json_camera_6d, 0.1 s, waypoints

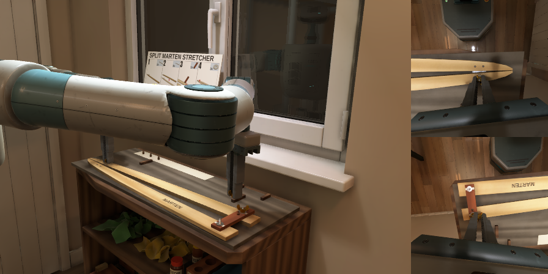R 75 142 916, -1 97 26, -53 -22 82, 12. L -355 81 1296, -2 97 25, -79 -17 59, 12. Base. Camera 453, 1 -97 -25
{"right": {"position": [0.075, 0.142, 0.916], "rotation": [-0.851, 0.127, -0.510, -0.526, -0.223, 0.821], "gripper": 0.012}, "left": {"position": [-0.355, 0.081, 1.296], "rotation": [-0.612, 0.193, -0.767, -0.790, -0.168, 0.589], "gripper": 0.012}, "base": [0.000, 0.000, 0.000]}

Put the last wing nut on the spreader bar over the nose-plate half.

{"right": {"position": [0.054, 0.161, 0.875], "rotation": [-0.630, 0.191, -0.753, -0.776, -0.176, 0.606], "gripper": 0.000}, "left": {"position": [-0.354, 0.080, 1.295], "rotation": [-0.621, 0.190, -0.760, -0.784, -0.173, 0.596], "gripper": 0.000}, "base": [0.000, 0.000, 0.000]}
